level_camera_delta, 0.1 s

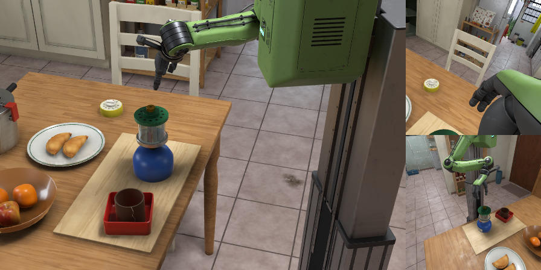R -113 748 1379, -27 96 10, 11 -7 99, 63, tips 15 8 124, 23 86 126, 6 86 125, -10 41 66. Base. Camera 1086, 1 56 83, 100 -1 0

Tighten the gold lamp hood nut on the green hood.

R512475502504498509499t500500501i500500500m500500500r500500500 B500500500
